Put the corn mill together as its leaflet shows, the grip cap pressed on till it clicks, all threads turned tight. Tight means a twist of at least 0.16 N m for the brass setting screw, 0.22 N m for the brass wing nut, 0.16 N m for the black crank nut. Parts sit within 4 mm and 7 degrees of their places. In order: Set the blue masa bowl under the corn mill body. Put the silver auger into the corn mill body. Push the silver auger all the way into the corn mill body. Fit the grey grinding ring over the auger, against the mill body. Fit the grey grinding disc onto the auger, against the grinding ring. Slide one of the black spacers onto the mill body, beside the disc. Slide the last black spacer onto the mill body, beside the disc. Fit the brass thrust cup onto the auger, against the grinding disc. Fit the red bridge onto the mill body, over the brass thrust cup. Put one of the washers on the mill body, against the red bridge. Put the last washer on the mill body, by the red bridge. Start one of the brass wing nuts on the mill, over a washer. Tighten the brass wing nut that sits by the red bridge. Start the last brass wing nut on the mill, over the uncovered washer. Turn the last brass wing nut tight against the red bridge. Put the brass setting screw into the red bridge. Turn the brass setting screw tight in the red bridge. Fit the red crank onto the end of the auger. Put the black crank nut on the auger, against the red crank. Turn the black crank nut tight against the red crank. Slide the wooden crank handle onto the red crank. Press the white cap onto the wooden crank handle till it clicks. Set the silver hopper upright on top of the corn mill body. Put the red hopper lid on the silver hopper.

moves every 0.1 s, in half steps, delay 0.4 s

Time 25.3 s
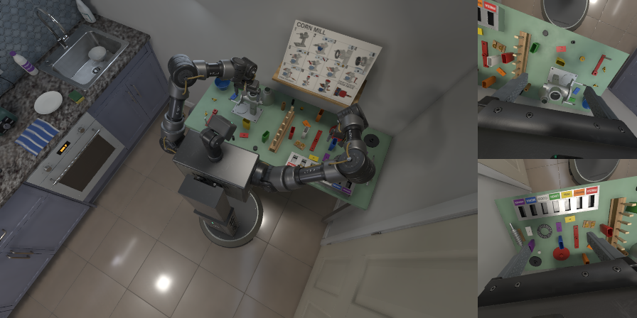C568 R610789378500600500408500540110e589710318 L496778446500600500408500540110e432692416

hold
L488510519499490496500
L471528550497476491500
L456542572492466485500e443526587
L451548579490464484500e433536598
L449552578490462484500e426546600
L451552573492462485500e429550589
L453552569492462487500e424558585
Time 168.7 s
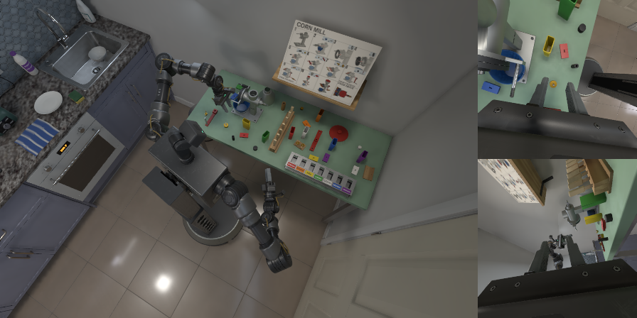C568 R522840366494475597486596524034e528821244 L467825459528594479454494412035e388760490

L508568444508468521500e606514457
L508570450507466519500e600512450
L508574463503470516500e580524461
L505582477503478511500
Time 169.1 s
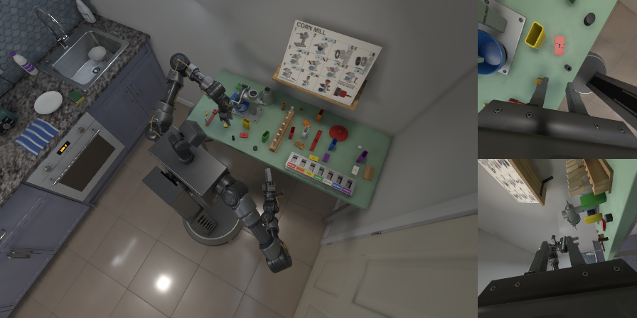C568 R522840366494475597486596524034e528821244 L468837444515599493472497404035e410755484

R499500502 L501568490500488506500
L499536497499494502500
hold
hold
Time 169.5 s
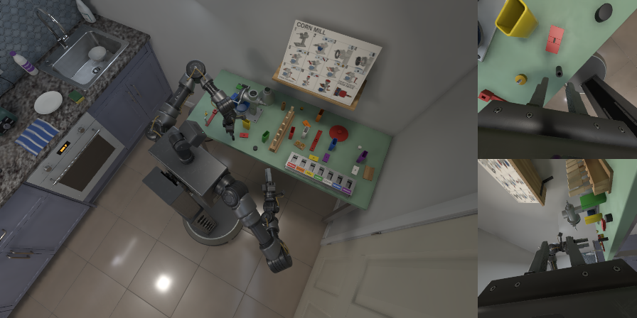C568 R522840366494475597486596524034e528821244 L470854433501600500497500400035e429758475

hold
hold
hold
L499500502
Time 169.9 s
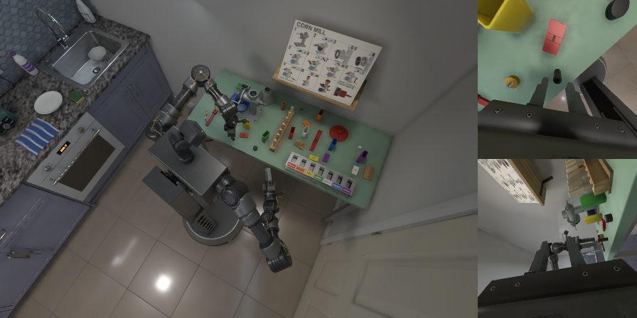C568 R522840366494475597486596524034e528821244 L470861433499600500501500400035e434765473

hold
hold
hold
hold
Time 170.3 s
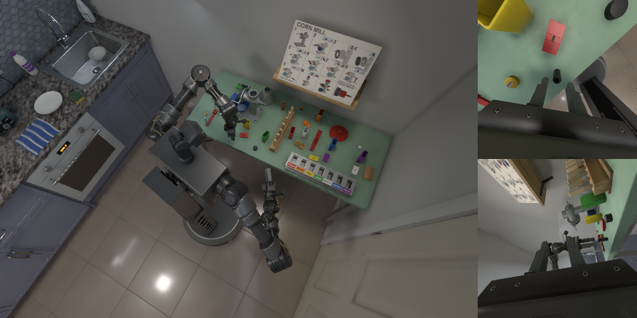C568 R522840366494475597486596524034e528821244 L470861433500600500501500400035e434765473

hold
hold
hold
hold
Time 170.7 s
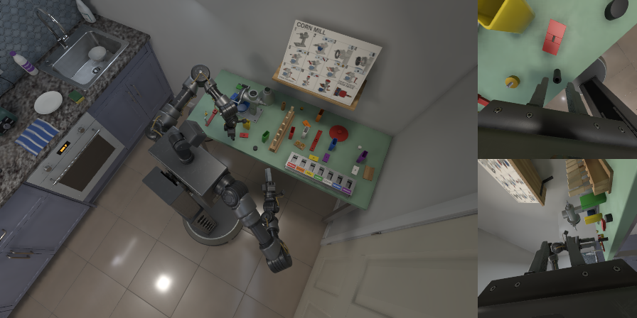C568 R522840366494475597486596524034e528821244 L470861433500600500501500400035e434765473

hold
hold
hold
hold
